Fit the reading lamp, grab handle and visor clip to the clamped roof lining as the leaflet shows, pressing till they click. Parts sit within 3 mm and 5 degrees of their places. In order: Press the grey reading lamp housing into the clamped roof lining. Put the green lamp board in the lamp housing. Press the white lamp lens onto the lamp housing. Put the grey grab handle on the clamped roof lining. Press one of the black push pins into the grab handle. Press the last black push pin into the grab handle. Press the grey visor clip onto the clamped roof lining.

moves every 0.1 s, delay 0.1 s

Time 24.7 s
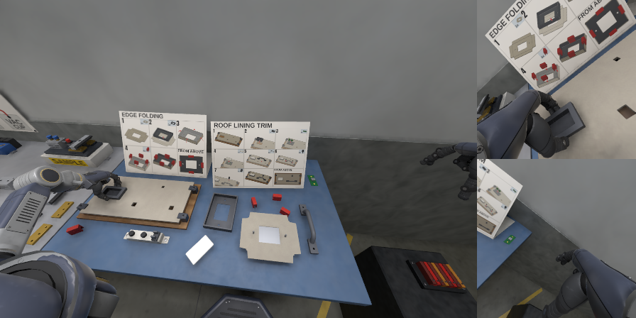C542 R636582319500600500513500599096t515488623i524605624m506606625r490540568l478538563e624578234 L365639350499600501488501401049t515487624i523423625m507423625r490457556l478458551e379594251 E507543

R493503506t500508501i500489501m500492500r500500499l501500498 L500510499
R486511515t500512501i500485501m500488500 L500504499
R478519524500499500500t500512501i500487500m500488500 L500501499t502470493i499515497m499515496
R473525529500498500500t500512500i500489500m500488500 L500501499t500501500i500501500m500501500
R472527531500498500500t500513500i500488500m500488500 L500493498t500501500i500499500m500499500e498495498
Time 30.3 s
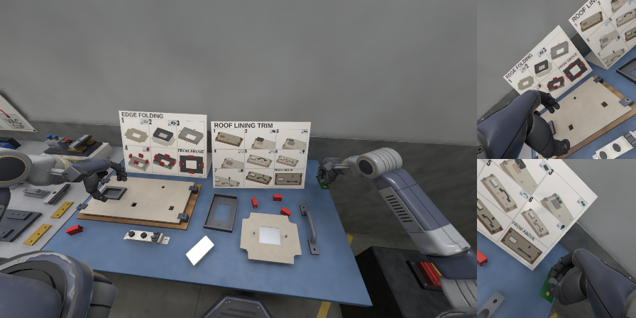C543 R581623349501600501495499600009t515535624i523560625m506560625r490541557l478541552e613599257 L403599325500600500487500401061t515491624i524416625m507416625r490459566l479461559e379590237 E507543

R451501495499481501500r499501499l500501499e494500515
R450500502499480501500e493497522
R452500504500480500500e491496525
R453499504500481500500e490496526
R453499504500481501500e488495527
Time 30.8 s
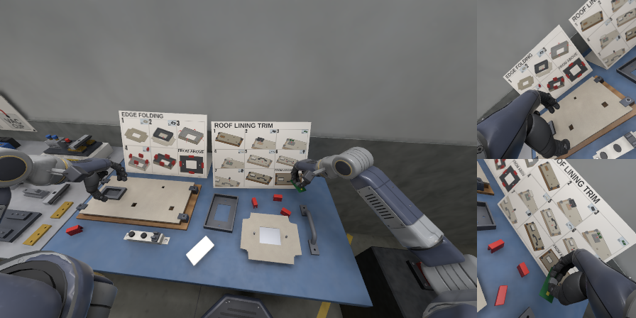C543 R555624347501600500460500592009t515535624i523560625m506560625r490542556l478542551e610599264 L403599325500600500487500401061t515491624i524416625m507416625r490459566l479461559e379590237 E507543

R453499504500481501500e486495528
R453500504501481500500e483495528
R453500504501481500500e480494529
R453499504500481501500e478493529
R453499504500481501500e475493529
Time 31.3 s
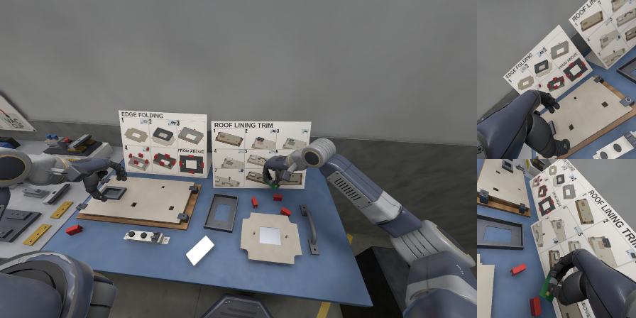C543 R529623350501600500430501571009t515535624i523560625m506560625r490542556l478542551e602595279 L403599325499600500487500401061t515491624i524416625m507416625r490459566l479461559e379590237 E507543

R453499504500481500500e472492528
R453499504501481500500e469492527
R453499504501482501500e467492525
R454499504500482501500e464492524
R454499504500481501500e461491522
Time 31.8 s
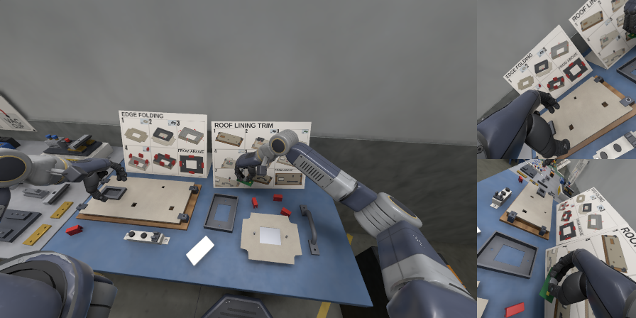C543 R503623353501600500409501542009t515535624i523560625m506560625r490542556l478542551e586591295 L403599324500600500487500401061t515491624i524416625m507416625r490459566l479461559e379590237 E507543

R456500504501482501500e459490520
R459500503501484500500
R468499502500487500500
R479499501500491501500
R490499500501495501500
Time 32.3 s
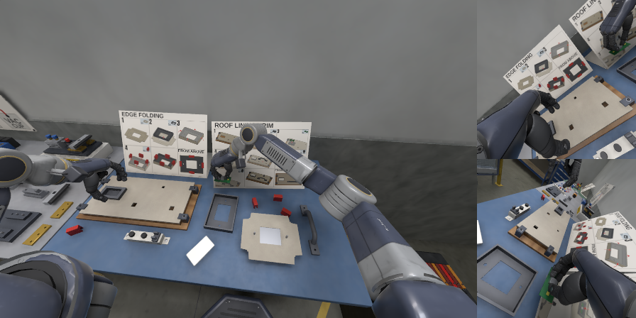C543 R482624356501600499401501513009t515535624i523560625m506560625r490542556l478542551e566586304 L403600324500600500487500401061t515491624i524416625m507416625r490459566l479461559e379590236 E507543

hold
hold
Rt500512496i499493498r500501499
R501499499
hold
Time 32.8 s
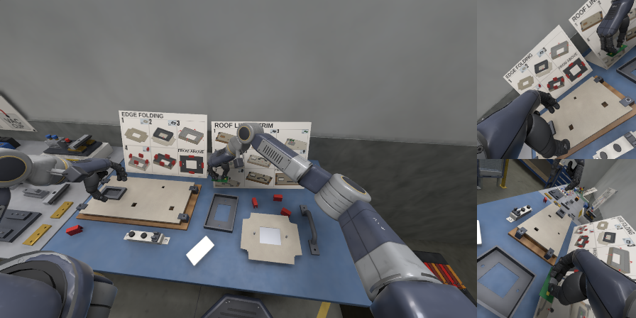C543 R480623356500600500401500511009t515535624i523560625m506560625r490542556l478542551e562585305 L403599324500600500487500401061t515491624i524416625m507416625r490459566l479461559e379590237 E507543

B500502500
B499507500
B497514500
B496521500
B495528500
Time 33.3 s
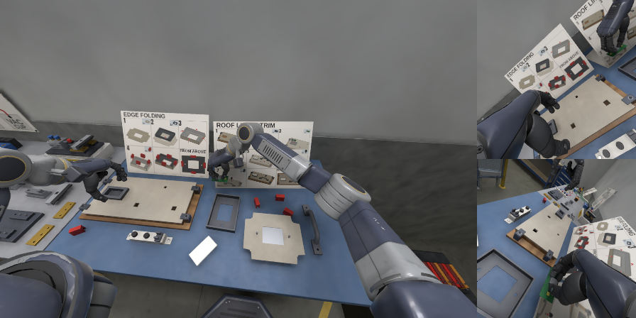C543 R479623356500600500401500511009t515535624i523560625m506560625r490543556l478542551e562585305 L402599324499600500487500401061t515491624i524416625m507416625r490459566l479461559e379590236 E507543

B493535500
B492541499
B491546499
B490550500
B489554500
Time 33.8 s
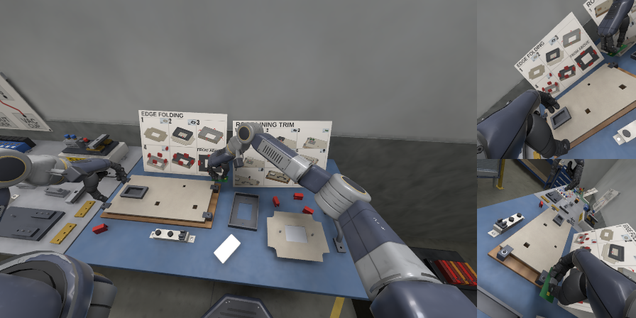C543 R480623356500600500401500511009t515535624i523560625m506560625r490543556l478542551e565585305 L402599324499600500487500401061t515491624i524416625m507416625r490459566l479461559e382590237 E507543

B489558500
B489561499
B488562499
B488562500
B488562500
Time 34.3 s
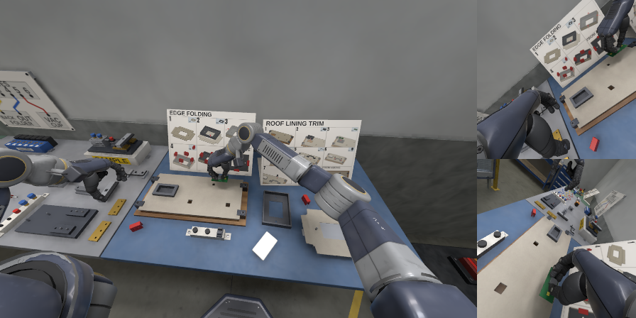C543 R480623356500600500401500511009t515535624i523560625m506560625r490543556l478542551e566585305 L403600324500600500487500401061t515491624i524416625m507416625r490459566l479461559e383590237 E507543

B488561500
B489559499
B490556500
B490552500
B490547500
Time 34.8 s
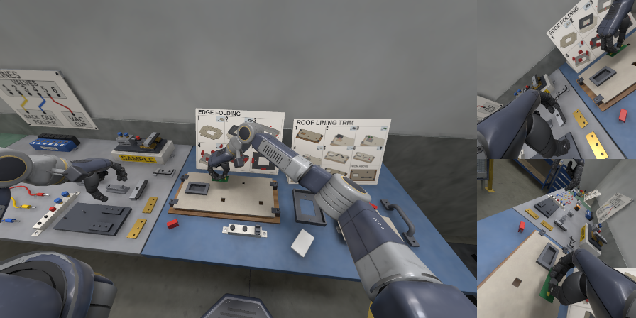C543 R480623356500600500401500511009t515535624i523560625m506560625r490543556l478542551e566585305 L403600324500600500487500401061t515491624i524416625m507416625r490459566l479461559e383590237 E507543

B492542499
B493537500
B494531500
B495524500
B497517500
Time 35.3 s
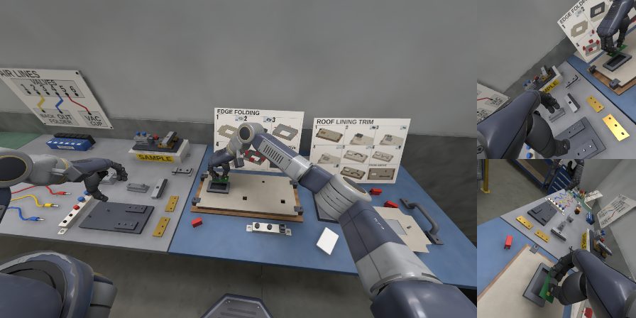C543 R480623356500600500401500511009t515535624i523560625m506560625r490543556l478542551e565585305 L403600324500600500487500401061t515491624i524416625m507416625r490459566l479461559e381590237 E507543

B498510500
hold
hold
hold
hold
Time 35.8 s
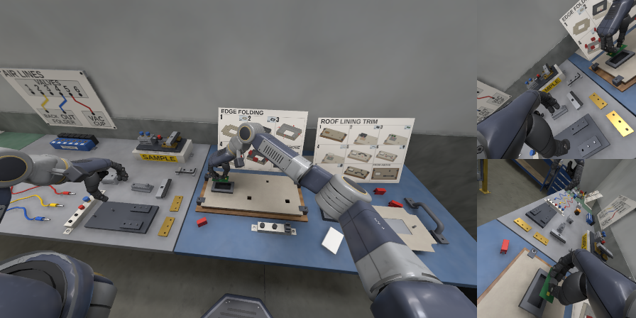C543 R480623356500600500401500511009t515535624i523560625m506560625r490543556l478542551e563585305 L403599324499600500487500401061t515491624i524416625m507416625r490459566l479461559e379590237 E507543

hold
hold
hold
hold
R505511498
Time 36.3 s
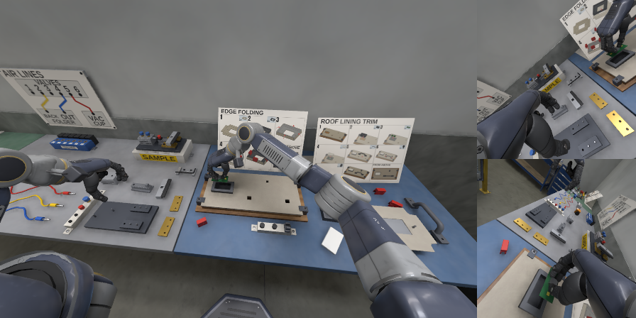C543 R480623356500600500401500511009t515535624i523560625m506560625r490543556l478542551e563585305 L403599324500600500487500401061t515491624i524416625m507416625r490459566l479461559e379590236 E507543

R507523498
R505525498
R502519499500499500500
R501510499
hold
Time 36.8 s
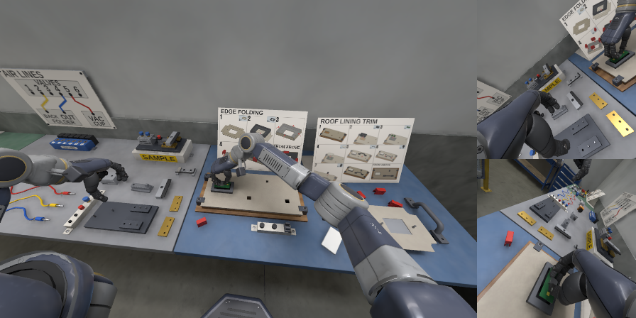C543 R481634356500600500401500510009t515535624i523560625m506560625r490543556l478542551e563590303 L403599324500600500487500401061t515491624i524416625m507416625r490459566l479461559e379590236 E507543

R501499498
hold
hold
R501500499
R502501498
R502502498
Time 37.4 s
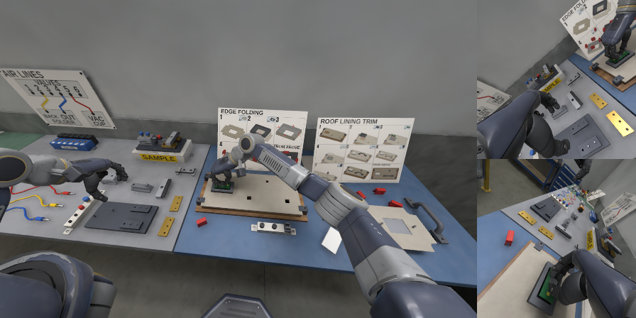C543 R482634356500600500401500510009t515535624i523560625m506560625r490543556l478542551e563591303 L403599324500600500487500401061t515491624i524416625m507416625r490459566l479461559e379590237 E507543

R501503498
R501504499
R501504499
R500502499
hold
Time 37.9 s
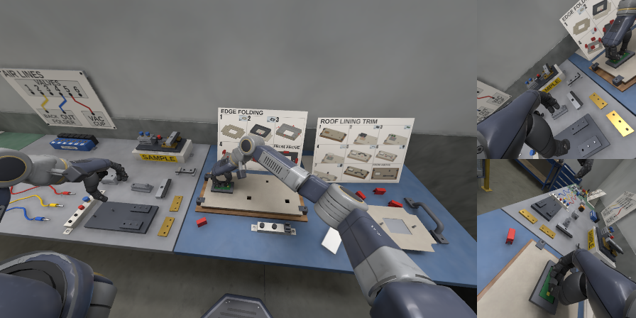C543 R482636356500600500401500510009t515535624i523560625m506560625r490543556l478542551e563592302 L403599324500600500487500401061t515491624i524416625m507416625r490459566l479461559e379590237 E507543

R501499499
hold
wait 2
R501503499
R501506498
R501507498
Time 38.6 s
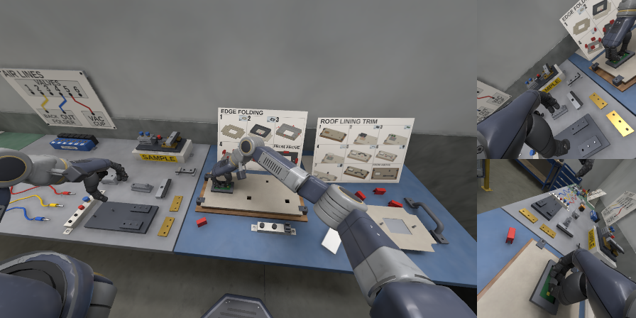C543 R482637356500600500401500510009t515535624i523560625m506560625r490543556l478542551e563592302 L403599324500600500487500401061t515491624i524416625m507416625r490459566l479461559e379590237 E507543

R501506499t501509497i499495498m500496498
R501504499t500503499i500498499m500498499
Rt500499500i500501500m500501500
Rt500498500i500503500m500503500
Rt500497500i500503500m500504500
hold
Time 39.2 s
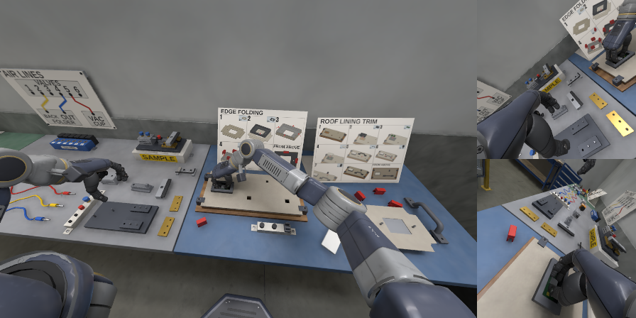C543 R482639356500600500401500510012t515534624i523562625m506560625r490543556l478542551e563594302 L403599324500600500487500401061t515491624i524416625m507416625r490459566l479461559e379590237 E507543

R501498499t500495500i500504500m500506500r500500501
R500487499t500484501i500513501m500517501r500499502l500500503
R502473498t500473500i501525500m500528500r500498506l501498505e504486506
R513466492500502500500t500478500i500520500m500523500r500499504l500499503e517487503
R526467486500505500500t500489500i500510500m500510500r500499506l501498505e530494496
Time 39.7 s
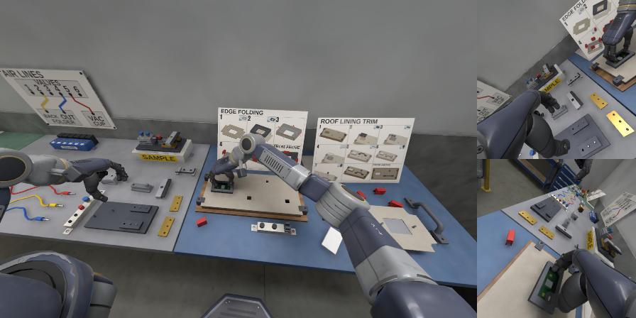C543 R483632355500600500401500510052t515514625i524580625m506581625r490541560l478540555e564591302 L403600324500600500487500401061t515491624i524416625m507416625r490459566l479461559e379590236 E507543

R539478480500507500500t500498500m500500501r500499505e540503487
R547490476499508500500i500499500e545510479
R549497474499509500500r500500502l500500502e545514473
R549499474499509500500r500500501e542514469
R549500474499509500500e539513465
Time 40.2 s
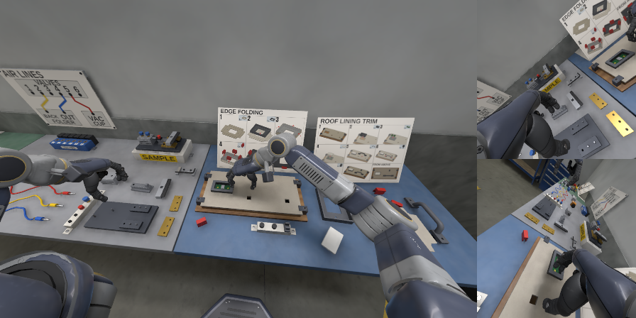C543 R505624344500600501403500525062t515508624i524585625m506585626r490540565l478539559e585593294 L403599324500600500487500401061t515491624i524416625m507416625r490459566l479461559e379590237 E507543

R549500474499509500500
R550500474500509500500
R550501474500509499500
R550500474499509500500e524510455
R550500474499509500500e521508453
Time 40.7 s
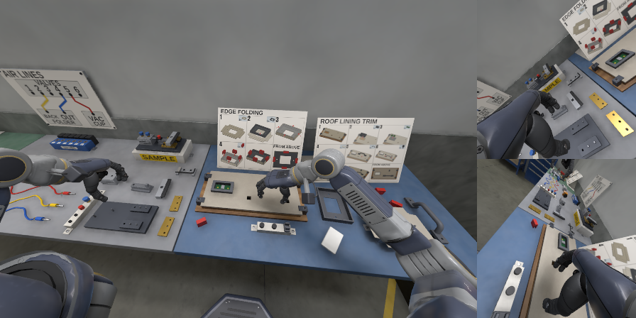C543 R531624330500600501409500542062t515508624i524585625m506585626r490540566l478539560e604602272 L403599325500600500487500401061t515491624i524416625m507416625r490459566l479461559e379590237 E507543

R550500474499509500500e516508452
R549500474499509500500e511508451
R549500474499509499500e507507452
R549501475499509499500e503507453
R548502476499509500500e499506455
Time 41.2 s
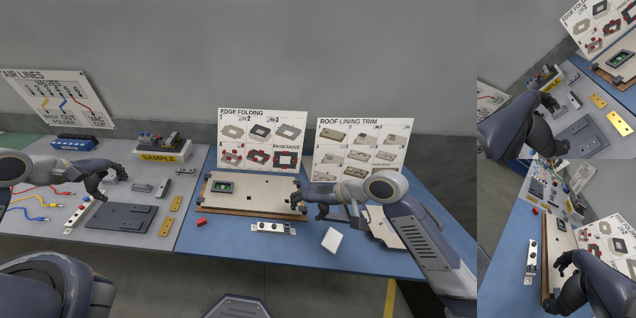C543 R558624316500600500418500557062t515508624i524585625m506585626r490540566l478539560e611607244 L403599325500600500487500401061t515491624i524416625m507416625r490459566l479461559e379590237 E507543

R546504477500508500500e495506458
R541508479500507500500e492506463
R534513481499506500500
R524520487499505499500
R514524493
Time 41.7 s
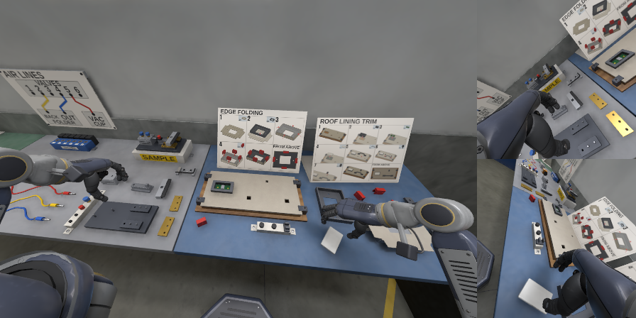C543 R580629305499600500427499568062t515508624i524585625m506585626r490540566l478539560e607611223 L403599325500600500487500401061t515491624i524416625m507416625r490459566l479461559e379590237 E507543

R506523497
R502520498
R500511499
R500503499
hold
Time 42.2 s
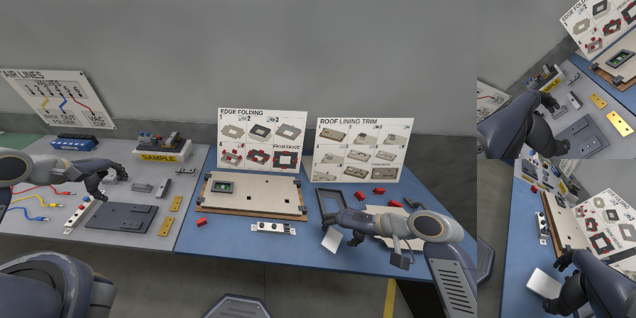C543 R582639304500600500427500569062t515508624i524585625m506585626r490540566l478539560e602616218 L403599325500600500487500401061t515491624i524416625m507416625r490459566l479461559e379590237 E507543

hold
R500508499
R500515499
R500515499
R500512499t500504500i500495500m500496500
R500511499t500505500m500495500
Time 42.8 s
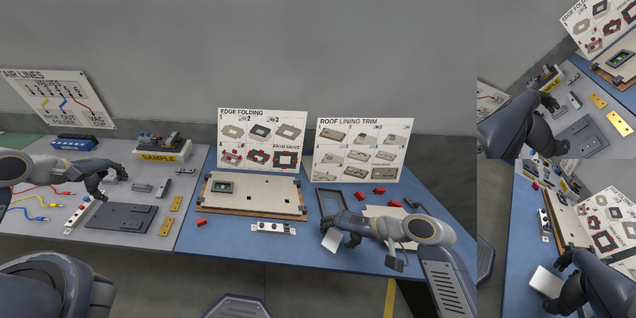C543 R582644304500600500427500569062t515508624i524585625m506585626r490540566l478539560e599618217 L403599325500600500487500401061t515491624i524416625m507416625r490459566l479461559e379590237 E507543

R500509499i500495500m500495499e498501497
R500505499t500504500i500495500m500494499
Rt500504500i500495500m500495500
Rt500504500i500495500m500496500
Rt500504500i500495500m500496500
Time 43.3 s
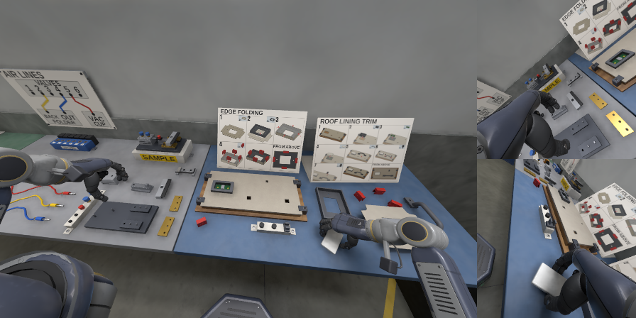C543 R582647304500600500427500569048t515515624i524577625m506577625r490540566l478539560e598618216 L403599325500600500487500401061t515491624i524416625m507416625r490459566l479461559e379590237 E507543

Rt500499500i500501500m500495500
Rt500503500i500499500m500499500
Rt501511498i499496499m500497499r500500498l501500498
R500498499t501519497i499492499m500495498r500500497
R500489499t501518497i499492499m500493498l501500497
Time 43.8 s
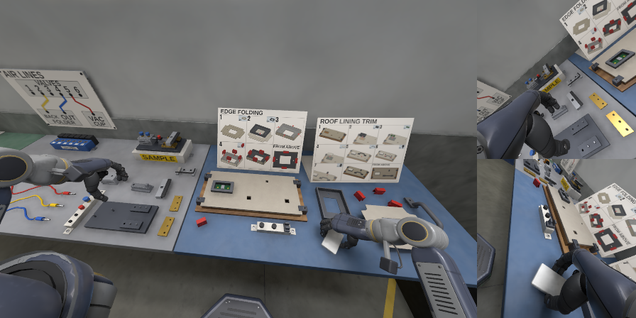C543 R582647304500600500427500569044t515516624i524575625m506575625r490540565l479539559e598618216 L403599325500600500487500401061t515491624i524416625m507416625r490459566l479461559e379590237 E507543

R500478499t501518497i499490498m500490497r500500497
R500466499t501517497r500500497l501500497
R498458500500501500500
R486459506500504500500m500491498r500500497l500500498e520484516
R473465513500508500500t501518497l500500498e518487523
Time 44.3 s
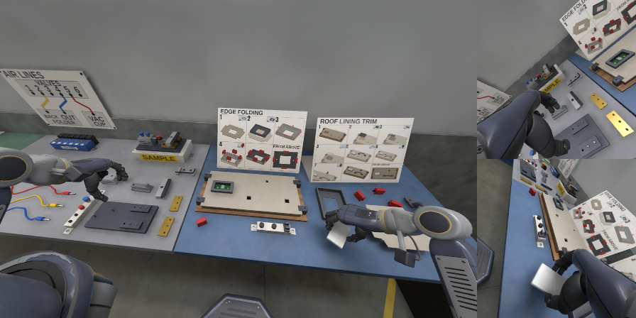C543 R581631305500600500428500570043t515517624i523575625m506575625r490540561l479539555e604614219 L403599325500600500487500401061t515491624i524416625m507416625r490459566l479461559e379590237 E507543

R462477519500510500500e512493530
R456488522500511501500r500501498l500501498e506498535
R454495522500512501500e502500538
R453499522501513500500e498500542
R453499522501513500500r500501499l500501499
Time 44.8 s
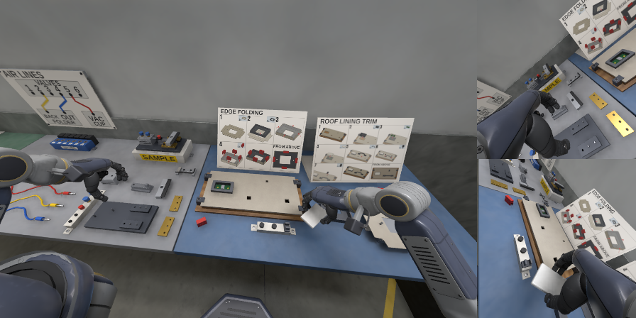C543 R559623316500600499444501583043t515517624i523574625m506575625r490540558l479540552e610610236 L403599325500600500487500401061t515491624i524416625m507416625r490459566l479461559e379590237 E507543

R454499523501513500500
R454500523501512500500
R453500523501512500500i500491499r500501499l500501499
R454500523500513500500e474492554
R454499523500513501500e470490551
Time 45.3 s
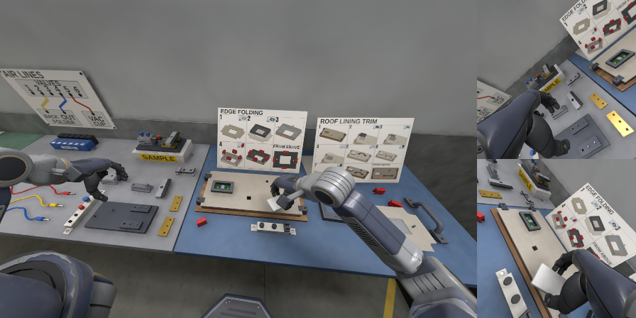C543 R533623329501600500464501593043t515517624i524575625m506575625r490542556l478542551e603608265 L403599325499600500487500401061t515491624i524416625m507416625r490459566l479461559e379590237 E507543

R454499522501513501500r499501499e465490547
R454499522501512500500e460489543
R454500522501512500500e456488539
R454500522501512500500e454487534
R455500522501512500500e452486529
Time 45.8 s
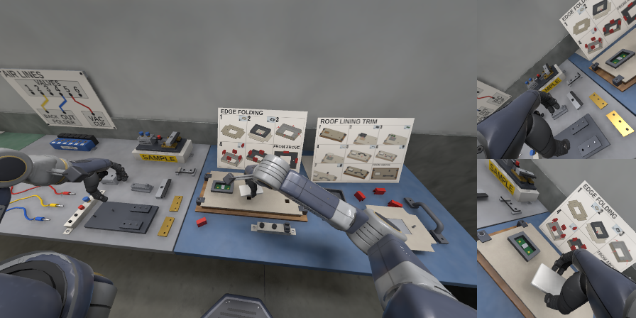C543 R508623342500600499487501599043t515517624i524574625m506575625r490543556l478542551e583602290 L403599325500600500487500401061t515491624i524416625m507416625r490459566l479461559e379590237 E507543

R456500522501512500500e452486523
R459503520501511501500e454488517
R464506517501510501500e459490511
R472512514501508500500
R480517510500505500500
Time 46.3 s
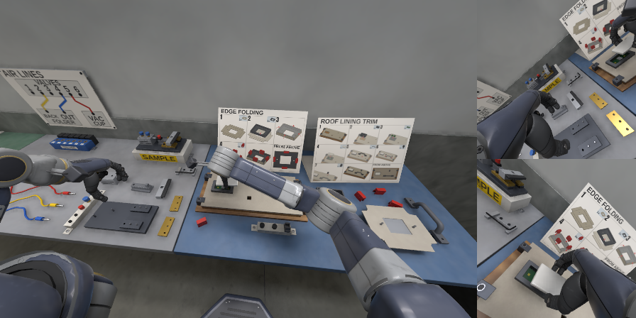C543 R486625354500600500508500600043t515517624i524574625m506575625r490543556l478542551e558595302 L403599324500600500487500401061t515491624i524416625m507416625r490459566l479461559e379590237 E507543

R491519505
R499518501501501501500
R501511498
hold
R501499499
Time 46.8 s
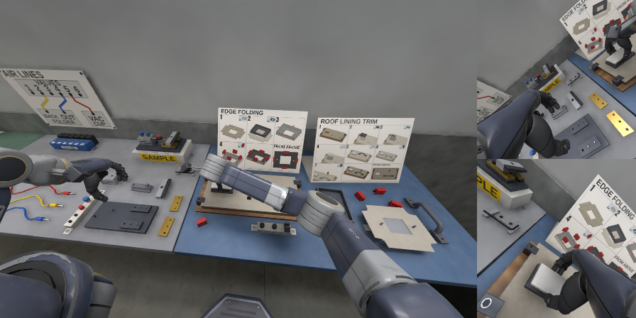C543 R482633356500600500512500599043t515517624i524574625m506575625r490543556l478542551e551597301 L403599324500600500487500401061t515491624i524416625m507416625r490459566l479461559e379590237 E507543

hold
hold
hold
R501500499
R501501500
R501502500
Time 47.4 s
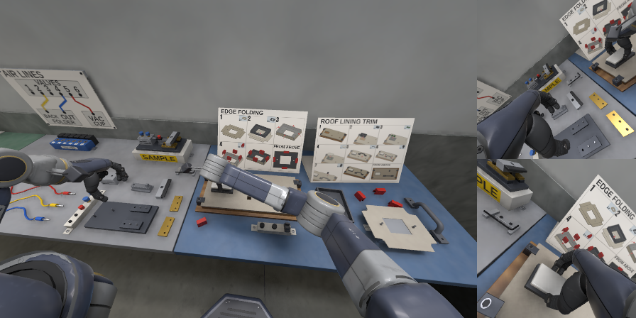C543 R482634356500600500512500599043t515517624i524574625m506575625r490543556l478542551e551597301 L403599324500600500487500401061t515491624i524416625m507416625r490459566l479461559e379590237 E507543

R501503499
R501504499
R501504499500501500500
Rt503518497
R501500499500500500500
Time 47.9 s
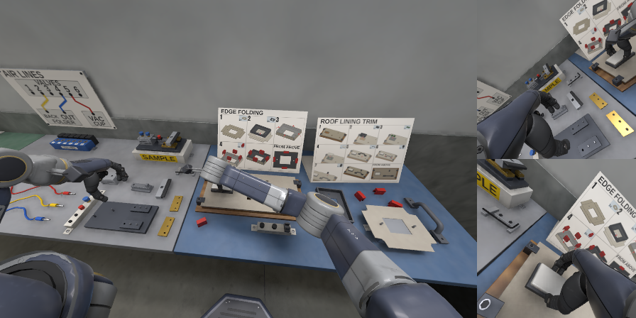C543 R482635356500600500513500599043t515517624i524574625m506575625r490543556l478542551e551598301 L403599324500600500487500401061t515491624i524416625m507416625r490459566l479461559e379590237 E507543

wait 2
Rt503532492i498484497m499485496r500500501l501499501
Rt505548481i497476493m499477491
Rt506552476i497473491m499475489
Rt507554476i497472491m499473489
R501503499r500501499l500501499
R501505499t507553475
R501508499
R501510499
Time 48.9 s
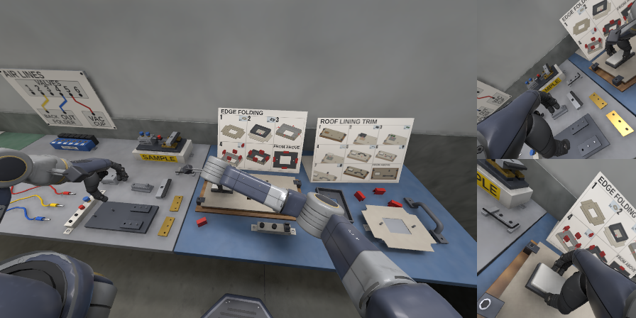C543 R482636357500600500512500599041t515518624i524573625m505574625r490543556l478542551e551598301 L403599325500600500487500401061t515491624i524416625m507416625r490459566l479461559e379590237 E507543

R501513499
R501515499
R501517499
R501519499
R501519498
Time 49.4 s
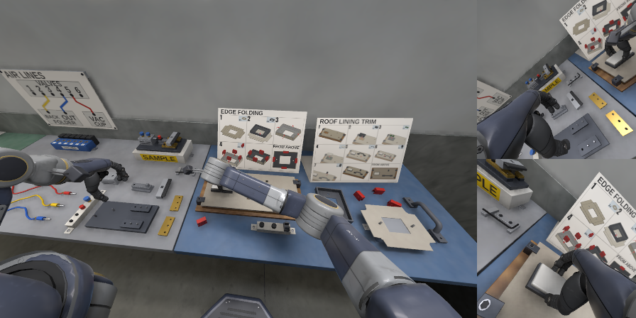C542 R481636358500600502512498599041t515517624i524572625m505573624r490543556l478542551e551599301 L403599325500600500487500401061t515491624i524416625m507416625r490459566l479461559e379590238 E507543

hold
hold
R501510498e501499501
R501503497t504543485i497479494m500480493
R501501498t501515498i499492499m500493499
Rt500499500i500501500m500501500
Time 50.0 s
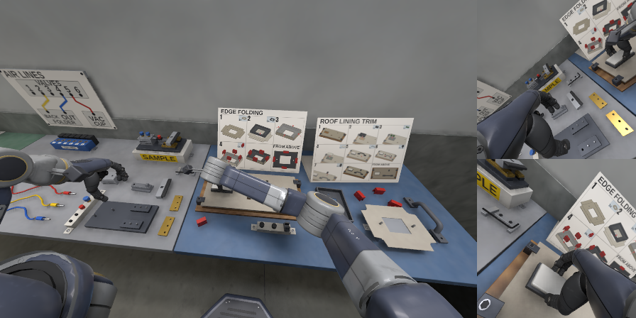C543 R482636357500600501512499599041t515517624i524573625m505573624r490543556l478542551e551597301 L403599325500600500487500401061t515491624i524416625m507416625r490459566l479461559e379590237 E507543

Rt500498500i501502500m500502500
Rt500498500i500503500m500503500
Rt500497499i500503500m500504500
Rt500495500i500507500m500508501r500498504l500498503
R501501498t500498500i500506500m501510501r500499503
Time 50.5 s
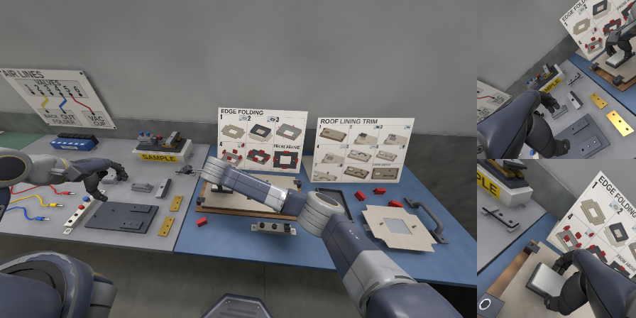C543 R482636356500600500512500599048t514513624i524576625m505576624r490543556l478542551e552597301 L403599325500600500487500401061t515491624i524416625m507416625r490459566l479461559e379590237 E507543

R501497498t501506500i499500500m501497501r500498510l501497508
R501484499t501514500i499500500m501489500
R503470499r500499506
R514463497500503500500t500505500i500496500m500499500r500500501
R528465494500506500500t501519495i499485498m500493497r500500498l500501499
